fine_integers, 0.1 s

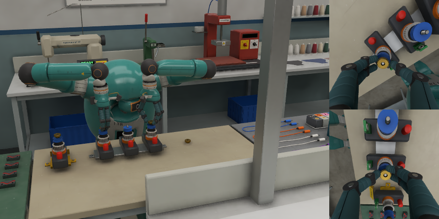R 450 -156 135, -1 0 -100, 100 8 -1, 15, tips 0 -16 145, 12 12 145, -12 20 147. L 451 48 135, 0 0 -100, -67 -75 0, 27, tips 0 22 145, 12 -21 147, -12 -22 147. Base. Camera 1867 -318 688, -90 28 -33, 30 96 -1
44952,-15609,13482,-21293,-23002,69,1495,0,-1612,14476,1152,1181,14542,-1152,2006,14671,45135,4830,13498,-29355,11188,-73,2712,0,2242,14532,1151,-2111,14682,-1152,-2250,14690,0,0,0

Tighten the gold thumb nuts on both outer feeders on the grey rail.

45124,-16028,13566,-21382,-22964,117,0,0,1298,12840,1152,-320,13841,-1152,-792,13376,45150,4731,13498,-29499,10808,-78,666,0,1719,14554,1151,-1525,14668,-1152,-1601,14671,-1,-1,2
